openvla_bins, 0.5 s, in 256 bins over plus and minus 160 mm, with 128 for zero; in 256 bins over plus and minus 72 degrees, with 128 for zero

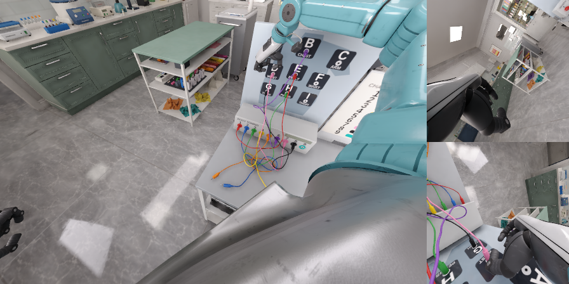R 240 -307 605, 52 27 81, -84 -1 54, 13, tips 18 28 106, 17 67 107, 7 44 70. L -488 215 361, -25 12 96, -3 99 -14, 13, tips 18 -27 107, 17 -67 108, 7 -43 74. Base. Head -33 52. Camera 598, 0 -62 -79

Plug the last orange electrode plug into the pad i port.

93 144 94 159 94 85 34 127 128 129 128 128 128 128 128 129 128 128 128 128 128 128 33 128 128 128 128 128 128 128 128 128 128 128 128 128 128
